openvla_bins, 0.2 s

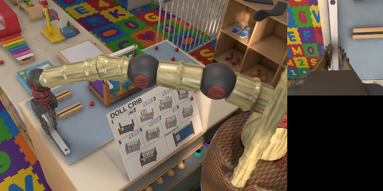R -404 139 1253, -6 71 70, 78 -40 48, 21. Base. Camera 1037, 5 -71 -70

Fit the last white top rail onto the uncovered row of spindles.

130 110 111 128 128 128 0 128 128 128
